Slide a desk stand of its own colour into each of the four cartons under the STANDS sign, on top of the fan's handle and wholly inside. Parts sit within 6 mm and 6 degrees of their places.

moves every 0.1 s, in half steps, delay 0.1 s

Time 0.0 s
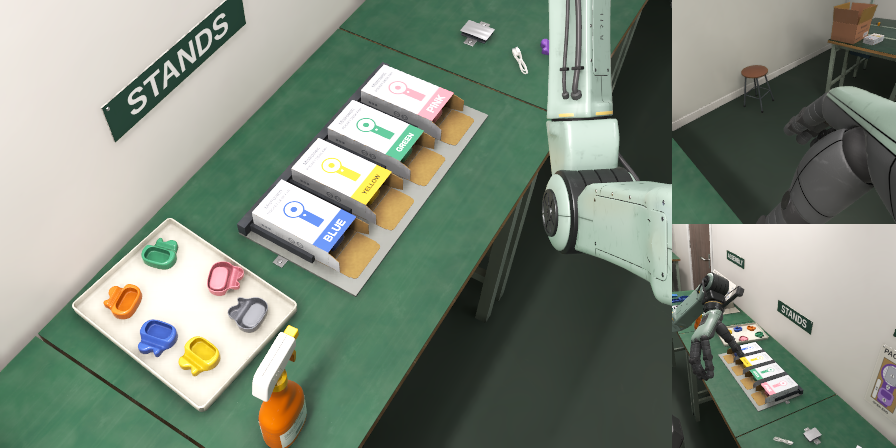C554 R603669483507581558599500489115t519487648i527625649m505626650r484626645e572680382

hold
Rm500498500
Ri497500500m500477498r500488501
Ri495500500m501448482r500451492
Ri493500499m502435455r502430465
Rm502452449r503439438
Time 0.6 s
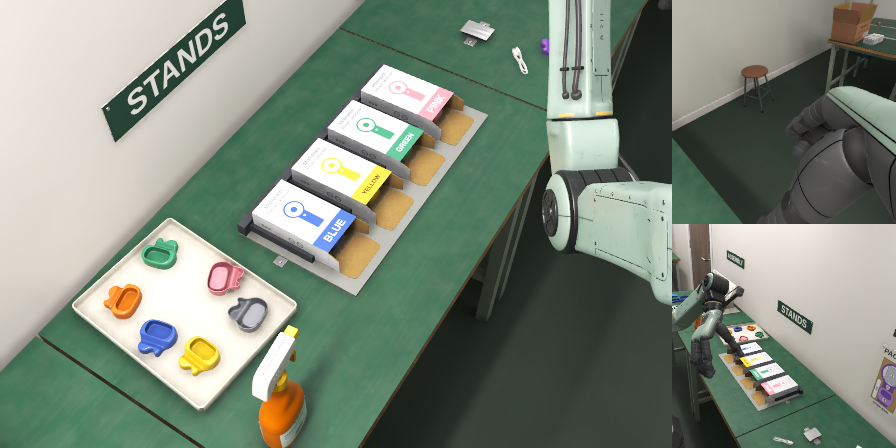C554 R603669483507581558599500489099t519487648i524624649m506587641r483593643e572680382

Rm502479463r504471444
Rm501495485
Rm501498492
Ri500501500m500500494
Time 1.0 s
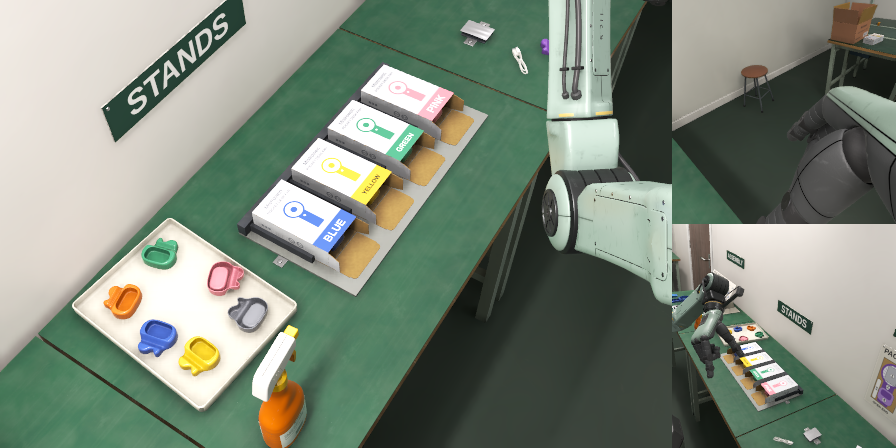C554 R603669483507581558599500489080t520487647i520621650m508553595r487548581e572680382

R490502492500496500500t500503501i500497500m500500496r500500499
R475508479498488500500t500507501i500494500
R456514462496478500500t500510501i500491500
R438518447496470500500t500511500i500490500
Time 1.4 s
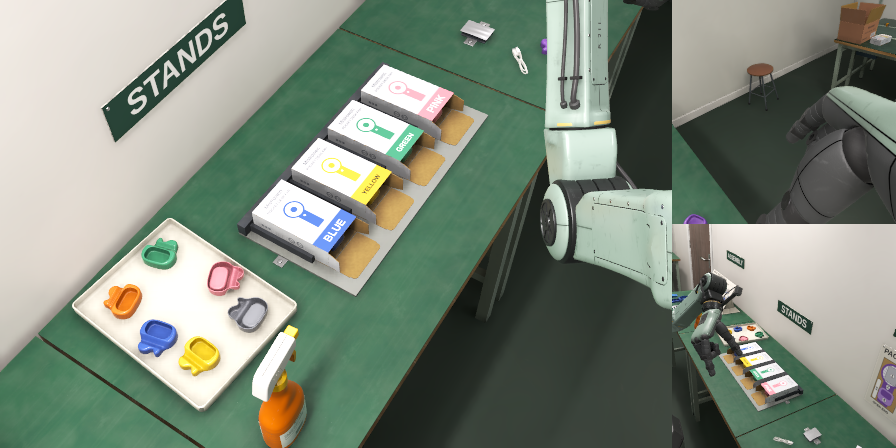C554 R599671480503582558600500495073t520492649i520616650m508552590r487548580e572681380

R429520439496466500500t500510500i500490500
R427522439496466500500t500511500i500489500
R427524441494464500500t500511500i500495500
R427524441494464500500t500505500i500495500
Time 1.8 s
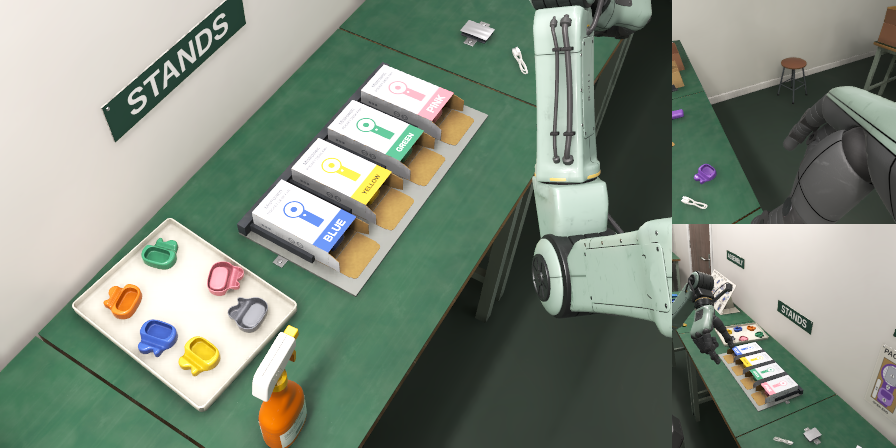C554 R583675466489583554598499520053t520505649i520603650m508552590r487548580e569690367

R425524439494464500500t500504500
R425522439494464500500t499500500i500498500
R425522441494464498500t500509500i500491500m500500498r500500498
R426524443496464498500t500501500i499500500m500500499r499500500
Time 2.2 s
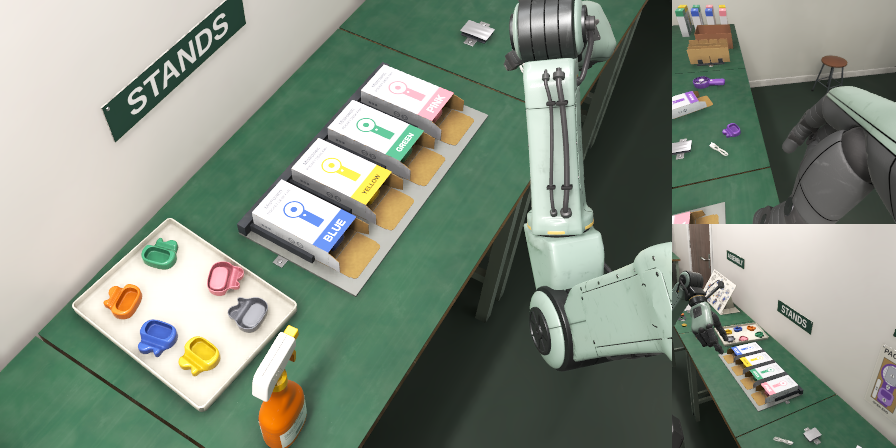C554 R566680452477585546589499546047t519510649i520600650m508552590r487548580e568697353

R425524441496464500500t501504500i500497500
R425524441494464500500t500498500i500505500m500500501r500500501
R425522441494464498500
R424524443496464498500
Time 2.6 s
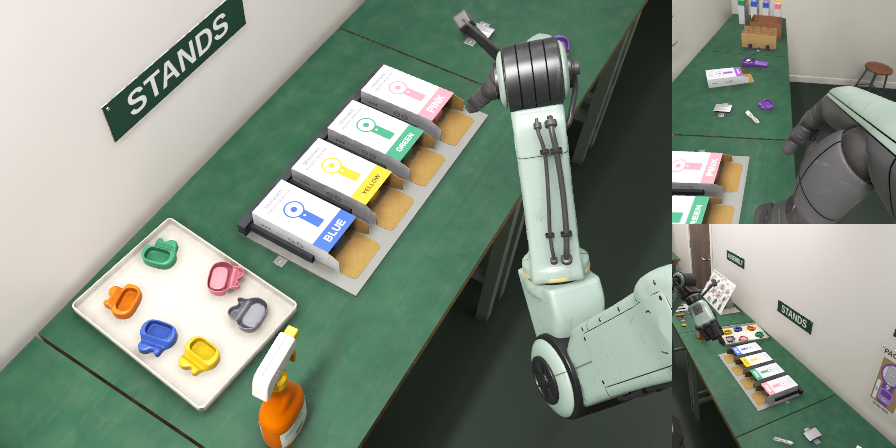C554 R550686439467587536574500568042t520513649i520598650m508552589r486548580e568701341

R422524443496464498500
R423524441496464498500
R423522441496464496500
R422522443496464496500
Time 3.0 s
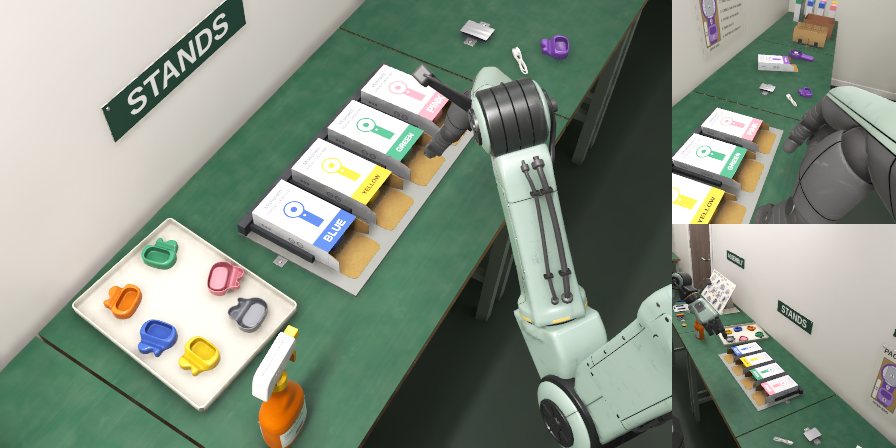C554 R532691425462589524553499585044t520513649i520600650m508552589r487548580e569703331

R422524443496464498500
R422524443498464498500
R422524443498464496500
R423522441498464496500
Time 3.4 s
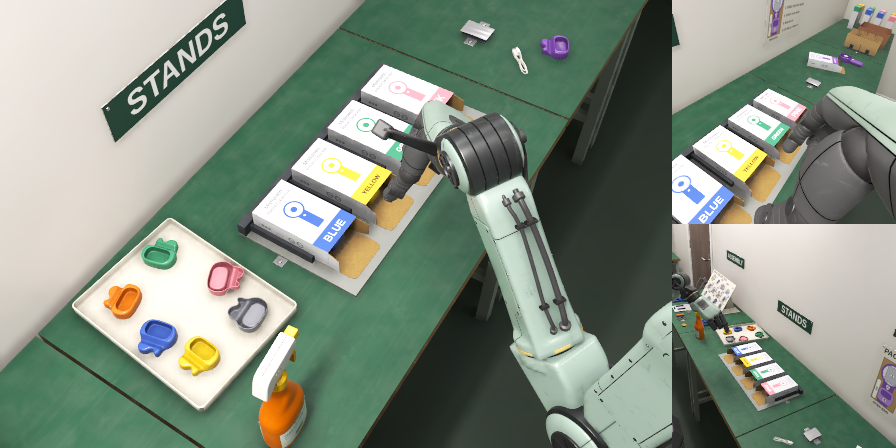C554 R516696411460591513529499596044t520513649i520600650m508552589r487548580e571704324

R421524440498464498500
R420524442498464498500
R420522442498464496500
R421524440498464496500
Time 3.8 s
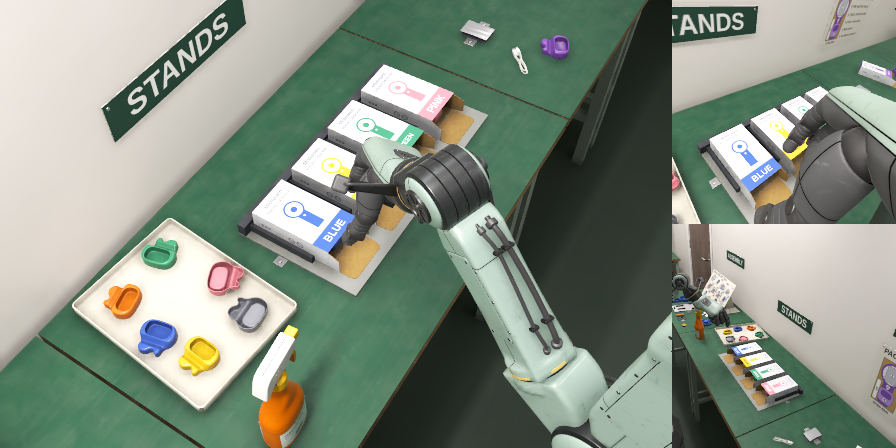C554 R499701398462592501502499600044t520513649i520600650m508552589r487548580e572704320

R420524442498464496500
R422522445500466496500
R436518453500472498500
R453514468500480500500
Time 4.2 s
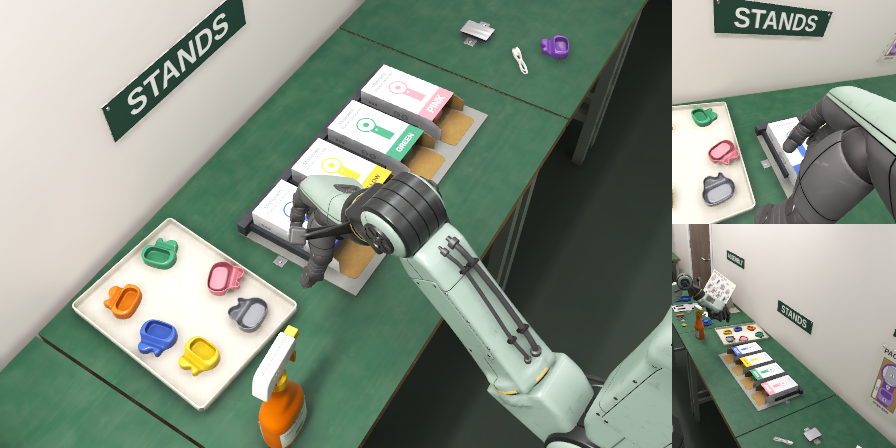C554 R482706385467594492477500597044t520513649i520600650m508552589r487548580e570704320

R473506483500488500500
R490502494498494500500
hold
hold
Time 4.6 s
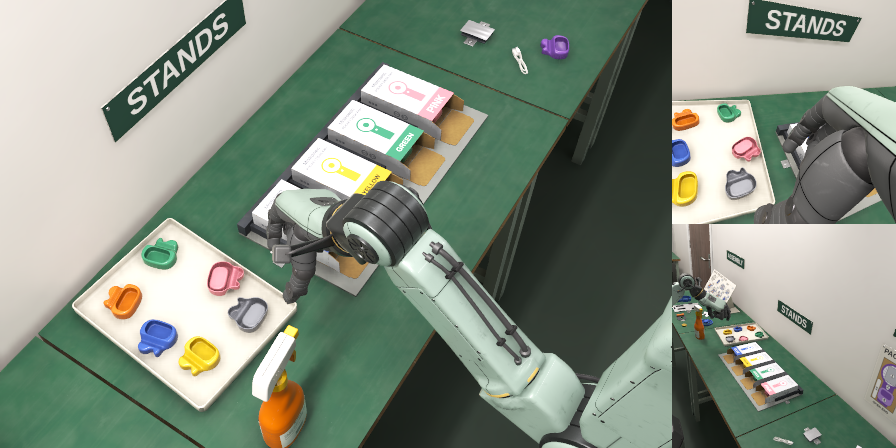C554 R477707381468594489469500595044t520513649i520600650m508552589r487548580e568704321

Rt500501500
R494504504502494496500t500504500i500497500
R486508509504486492500t500505500i500496500
R477512515505478488500t501516499i501485499m500500497r500500497
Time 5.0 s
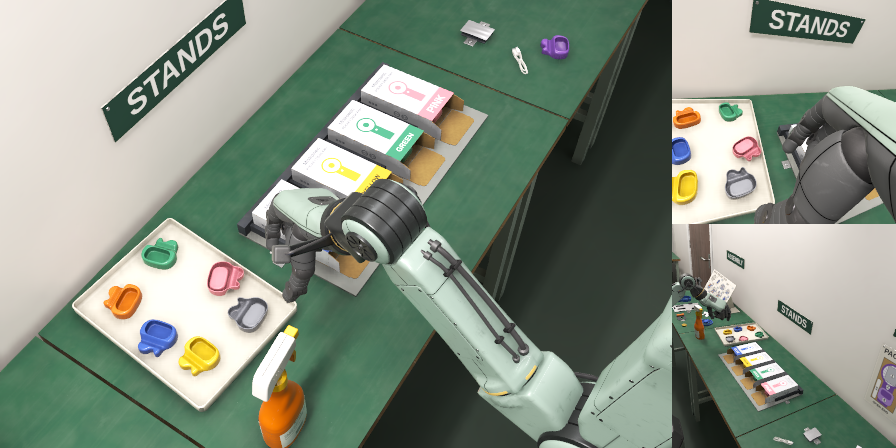C554 R477708381470595489466500594042t520515649i520599650m508552589r487548580e568704321

R471516519507472486500t500501500i500499500m500500501r499500500
R469518521509470484500m500500501r500500501
R469518519511470484500i499506500
R469516519513470485500
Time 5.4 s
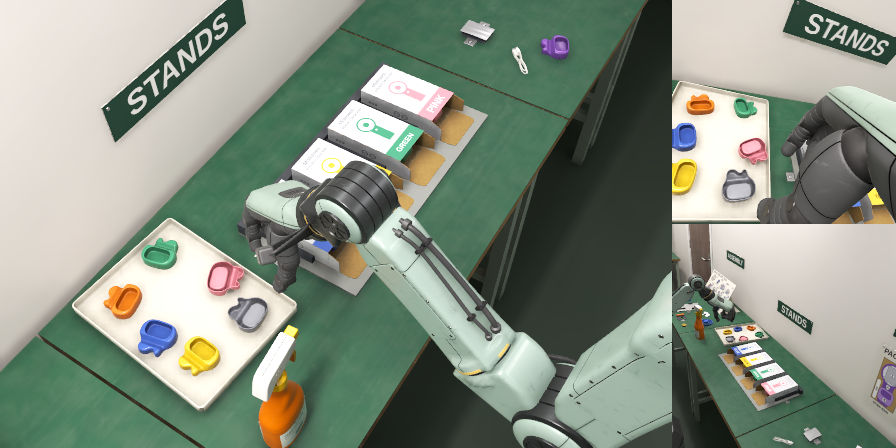C554 R471712386483598490447500585036t520518649i520595650m508552590r486548580e561703326

R469516519513468487500
R469518517513468487500
R471518517515470489500
R471518517515470489500
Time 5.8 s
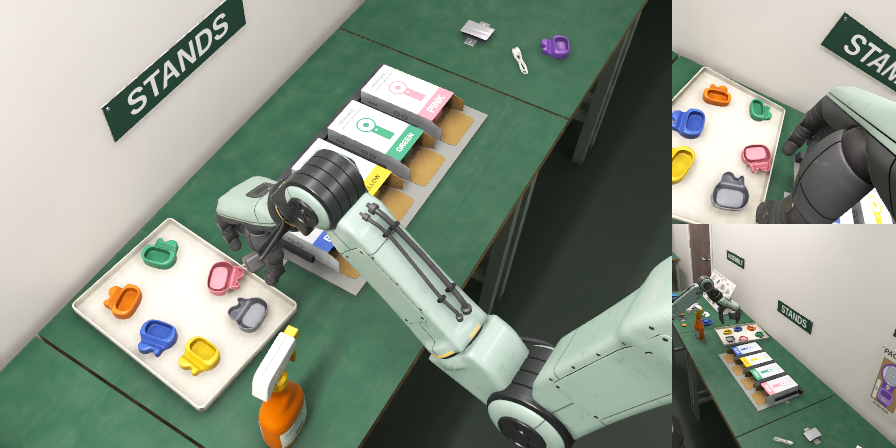C554 R465716390496600497428500569038t520517649i519596650m508553590r487548580e554701331

R471518517514470491500
R471518515516470491500
R471520515516470491500
R471520515516470493500
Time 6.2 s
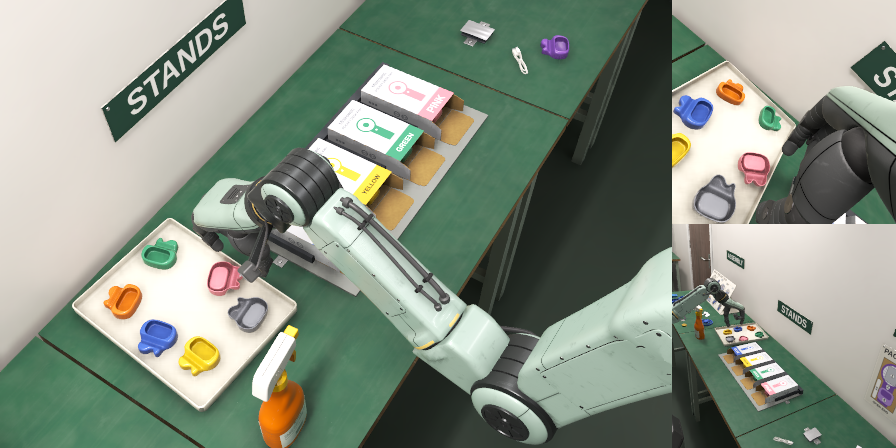C554 R459720394504600509414499550038t520517649i519596650m508553590r487548580e550699334

R473520517518468495500
R475524515518468495500
R475526515518470497500
R473532515518472497500
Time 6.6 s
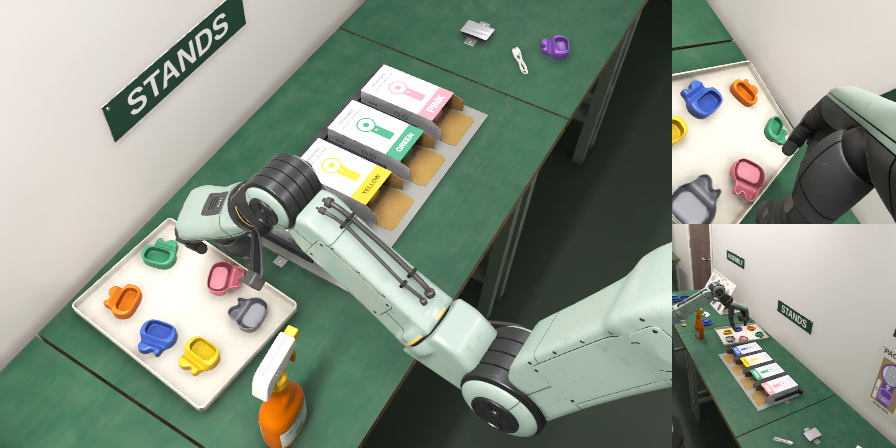C554 R453725398505597523404499528038t520517649i519596650m508553590r487548580e547698335

R477538515516474499500
R486540509512482501500
R494536504506490500500
R498522500
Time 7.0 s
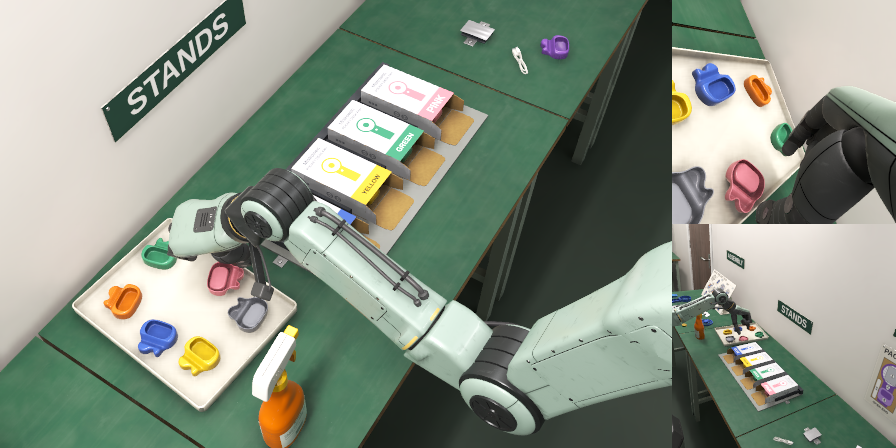C554 R448733401502594534401498512038t520517649i519596650m508553590r487548580e547698336

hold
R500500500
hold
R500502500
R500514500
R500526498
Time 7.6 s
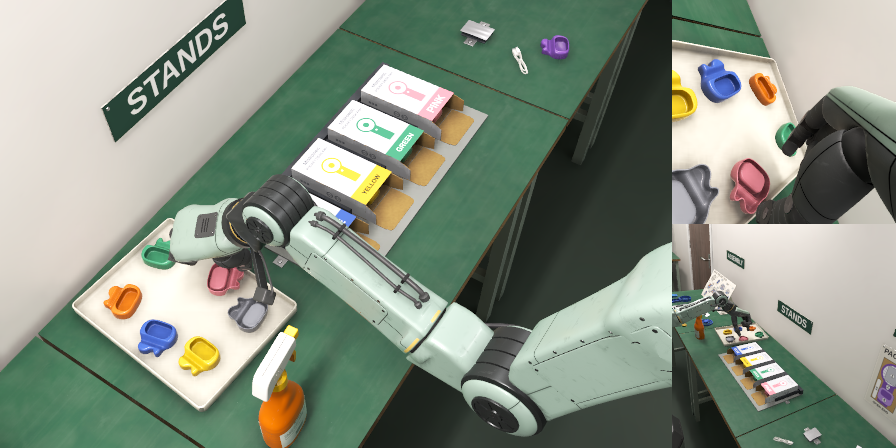C554 R448735401502594534401498511038t520517649i519596650m508553590r487548580e547698336

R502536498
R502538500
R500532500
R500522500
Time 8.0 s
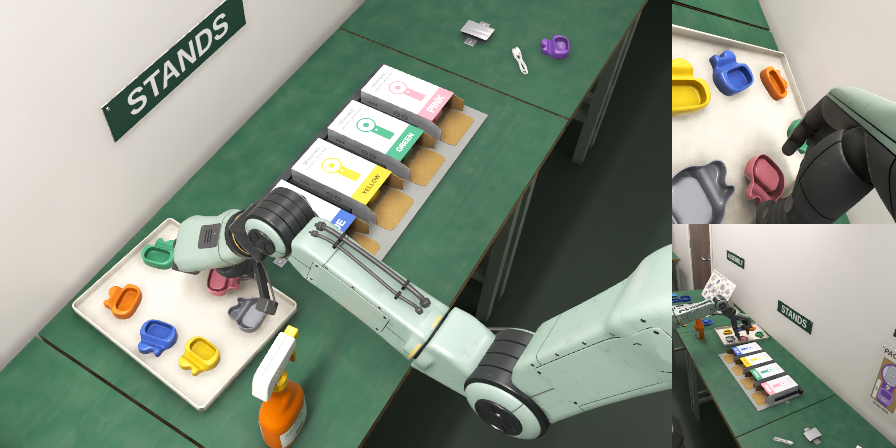C554 R448742401502594534401498511038t520517649i519596650m508553590r487548580e548698335

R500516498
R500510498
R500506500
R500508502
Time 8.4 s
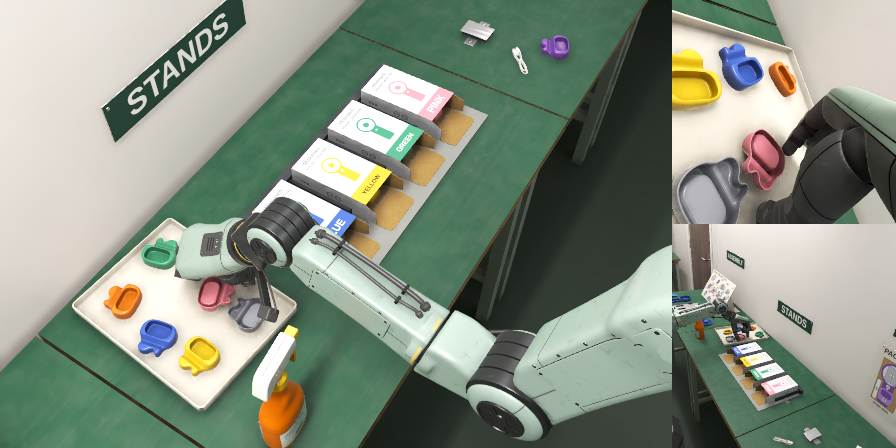C554 R448746401502594534401498511038t519516649i519596650m508553590r487548580e549699335

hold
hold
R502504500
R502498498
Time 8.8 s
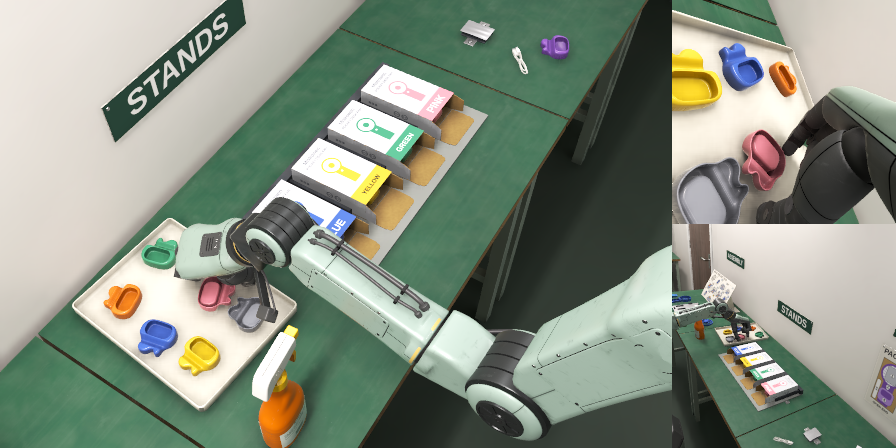C554 R448746401502594534401498511039t519516649i519596650m508553590r487548580e548698335

R500490498t501500500
R500478496
R500464494
R500458492
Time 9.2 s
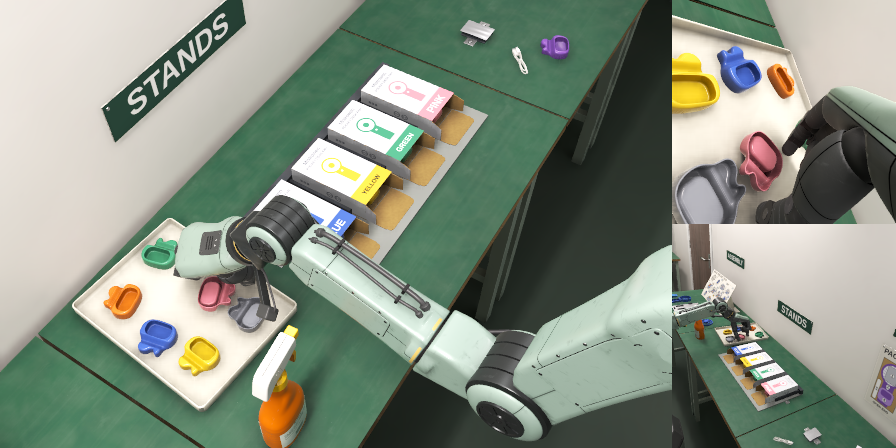C554 R448743400502594534401498511039t520516649i519596650m508553590r487548580e549699334

R498460494
R498470496
R500484498
hold
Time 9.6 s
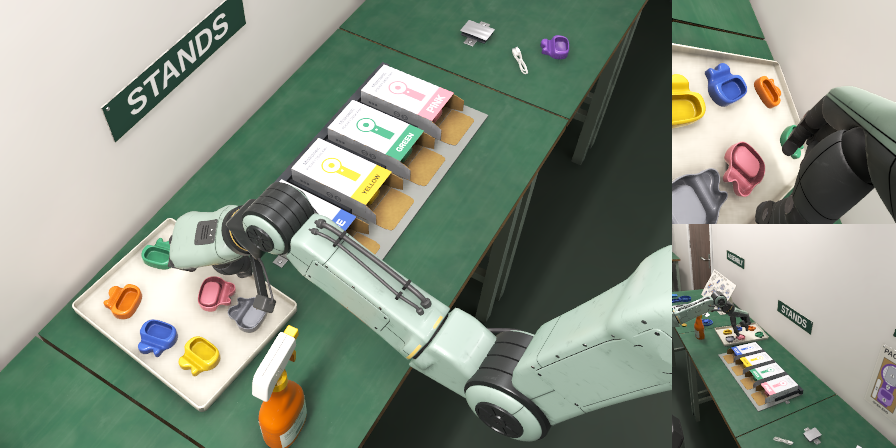C554 R448735399502594534401498511039t520516649i519596650m508553590r487548580e548698334

hold
hold
R500498500502492500500t500497500i500504500
R500498498502484500500
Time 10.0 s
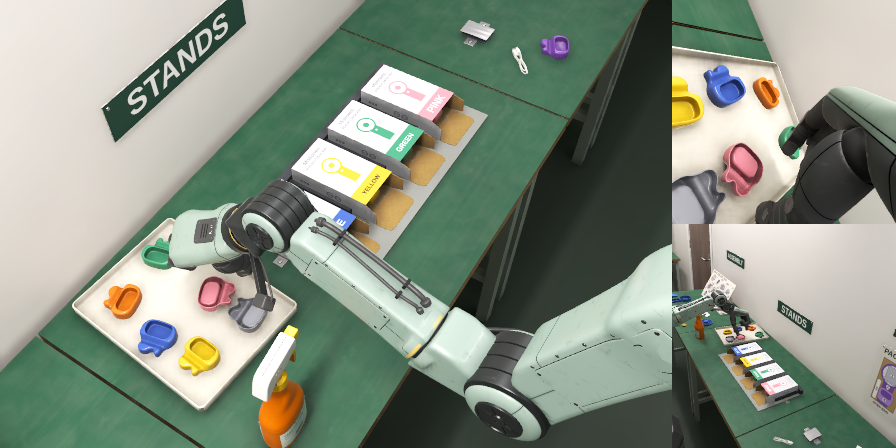C554 R448735399501594534401498510039t520516649i519596650m508553590r487548580e548698334

R502500496502474500500
R504500496504466500500
R504500496504462500500
R502498496504462500500t500499500
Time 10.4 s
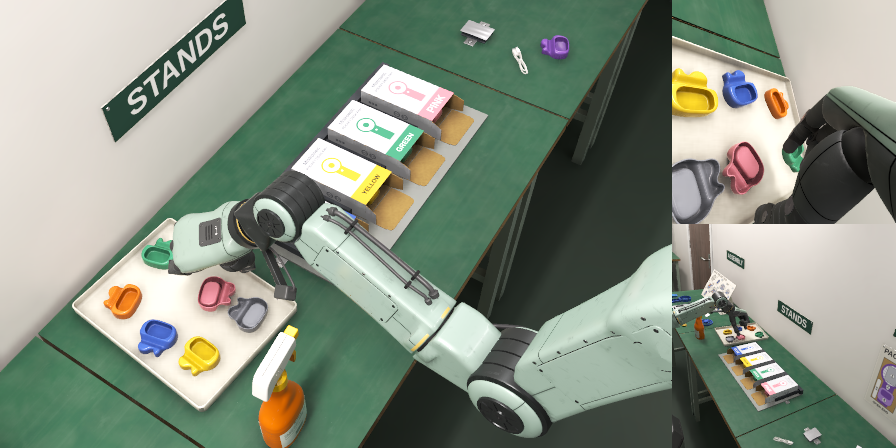C554 R448734398494593536401498488043t520513649i519600650m508553590r487548580e549699335

R502498496504464500500
R502500496504464502500
R502500496502462502500
R502498498502462500500
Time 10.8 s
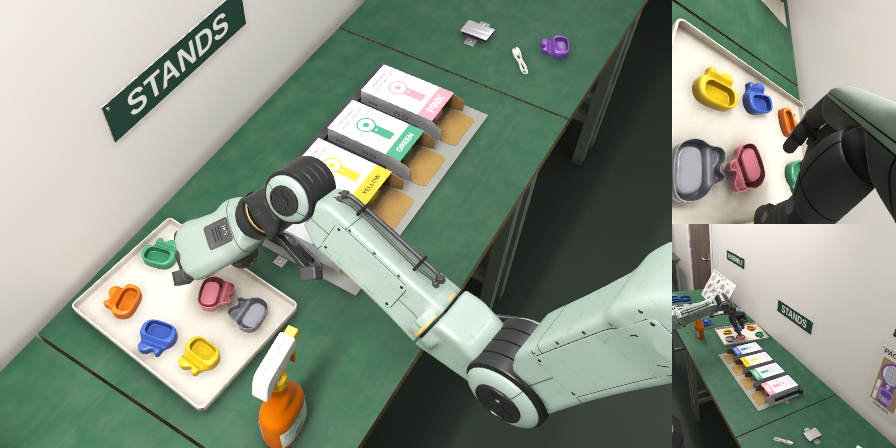C554 R448734397482592536408498461044t520513649i519600650m508553590r487548580e549698338

R502498498504464502500
R504498498504464502500
R504498498502462502500
R502498500502462502500
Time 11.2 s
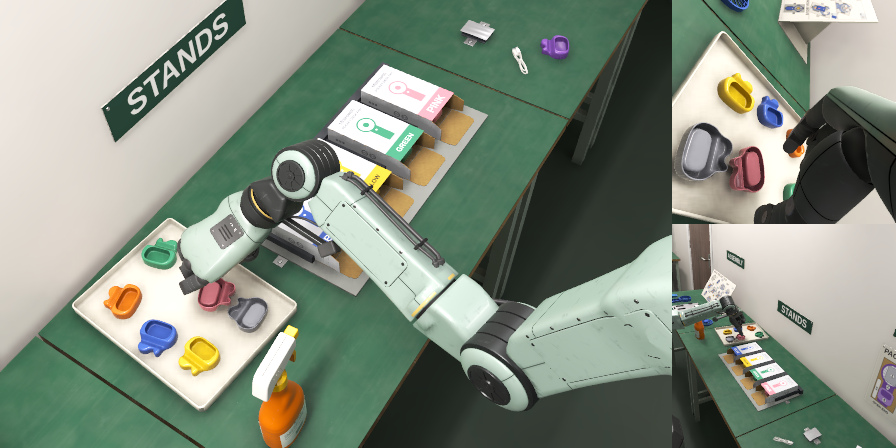C554 R448734396471590532423498436044t520513649i519600650m508553590r487548580e547696342

R502500498502464502500
R502500500502464502500
R502500498502462502500
R502498498502462502500
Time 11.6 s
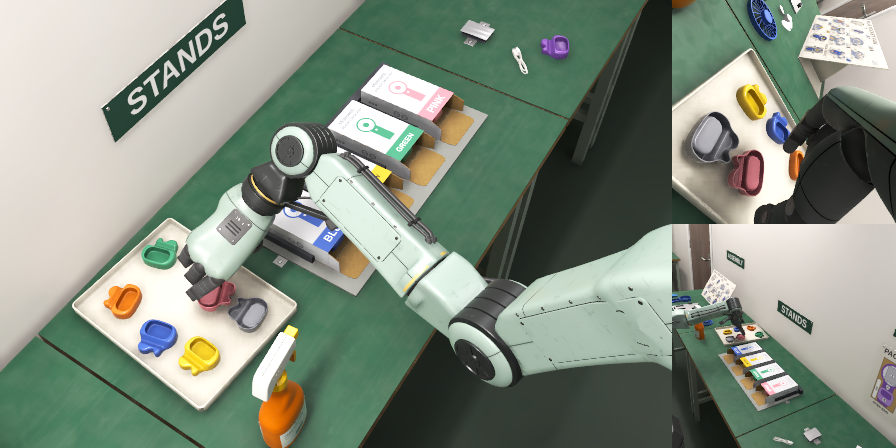C554 R449734396461589524445498417044t520513649i519600650m508553590r487548580e544693348

R502498500502464502500
R502498500502464504500
R500498500500464504500
R500500500500468502500
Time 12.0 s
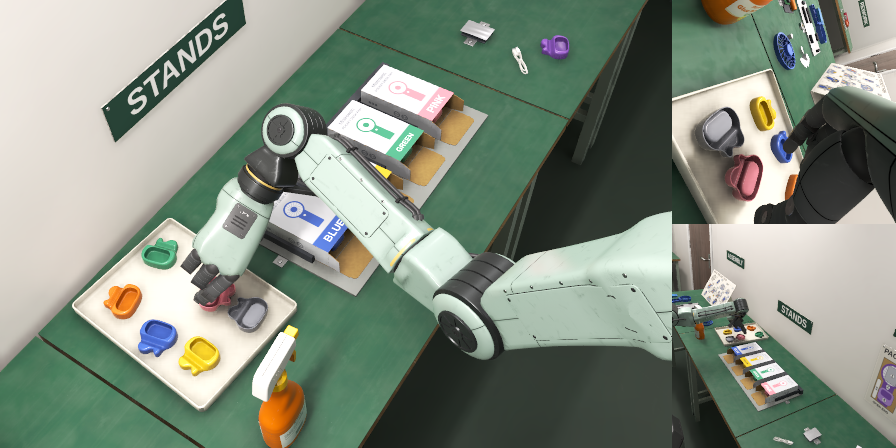C554 R449733395453587513470499405044t520513649i519600650m508553590r487548580e540689355

R500500500500474502500
R502500500500482500500
R500498500500492500500
hold
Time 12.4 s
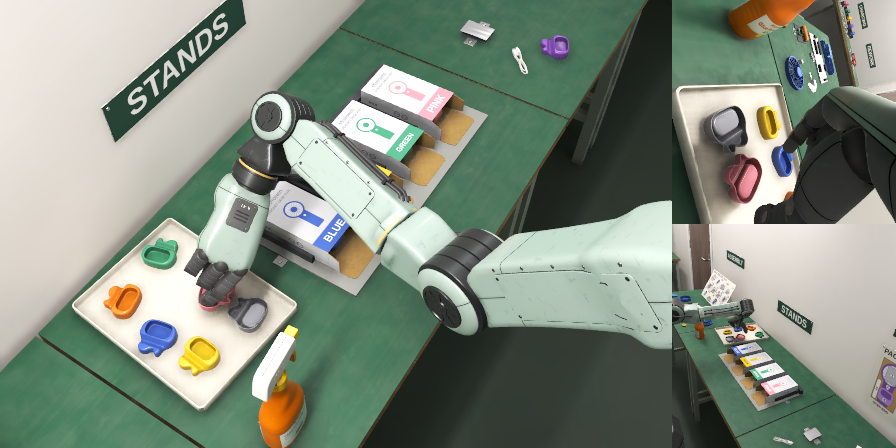C554 R449733395450587505487498401044t520513649i519600650m508553590r487548580e535684360

hold
hold
R496516502
R492532502
R490542502
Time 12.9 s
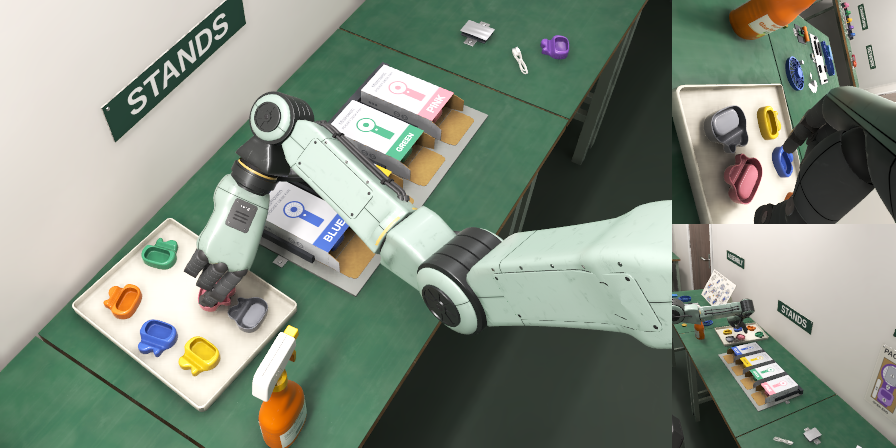C554 R448734395450587505487498401044t520513649i519600650m508553590r487548580e535684360

R492544502
R496536500
R498524500
R500514500
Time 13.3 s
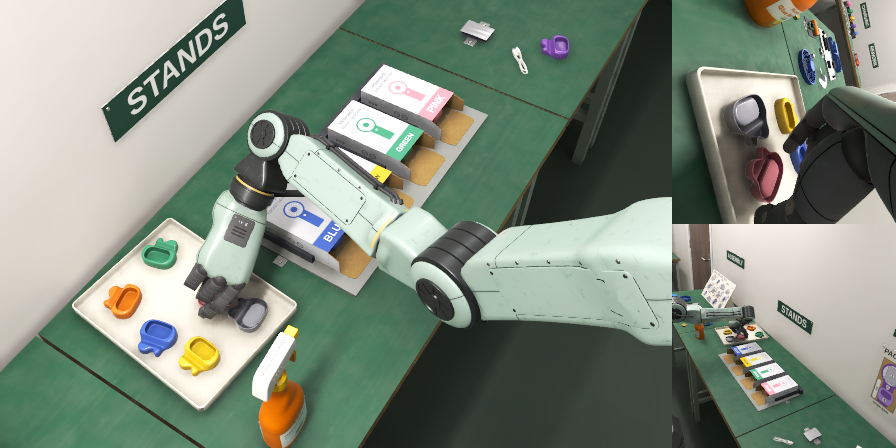C554 R446743395450587505487498401044t520513649i519600650m508553590r487548580e533682361

R500510500
R500508500
R500506500
hold
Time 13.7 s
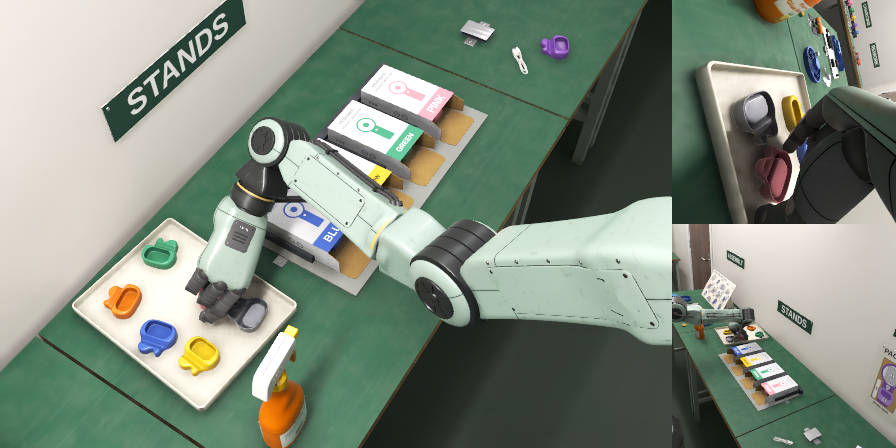C554 R446746395450587505487498401044t520513649i519600650m508553590r487548580e533682362

hold
R500502500t500502500i500498500
R500500500500498500500t500505500i500495500
Ri500495500
Rt501505500i500495500
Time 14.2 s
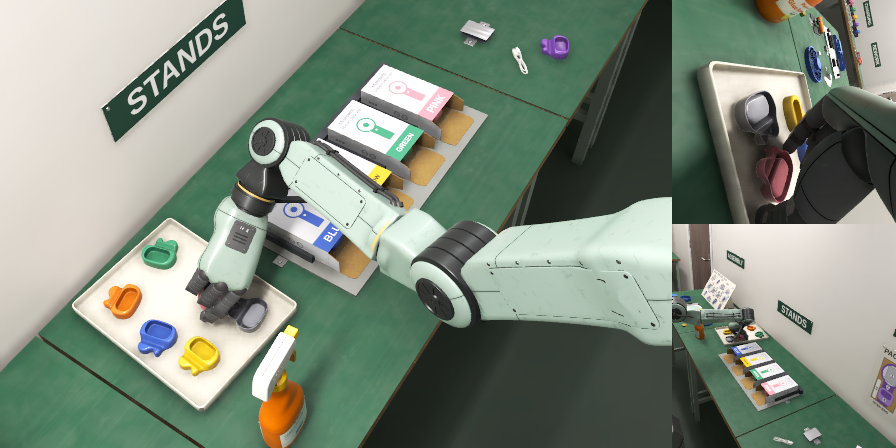C554 R446746395450586505488499401042t519514649i519598650m508553590r487548580e533682361

Rt501504500i500495500
Rt501504500i500495500
Rt501504500i500495500
Rt500502500i500498500r500500499
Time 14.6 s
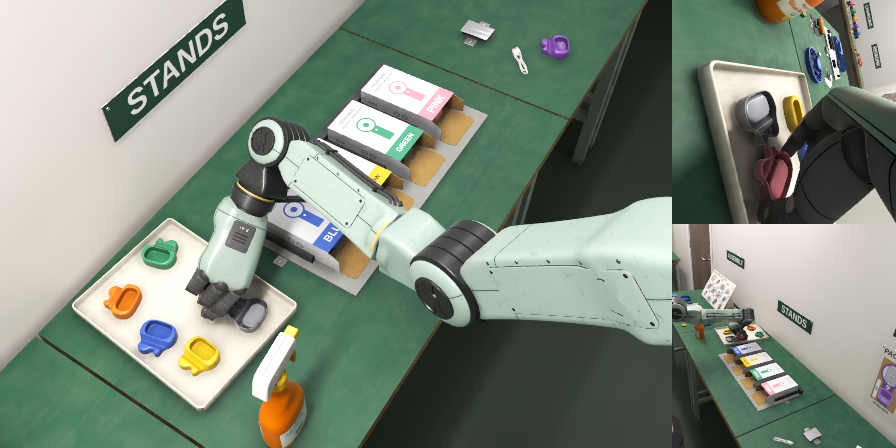C554 R446746395450586505488499401035t519518649i519592650m508553590r487548580e533682362

Rt501508499i501493499m500500497r500500497
Rt501514498i501487498m500499496r500500496
R500498500t502515498i502486498
R500486500t502516498i502484498m500500496r500500496
R504474504500504500500m500500496
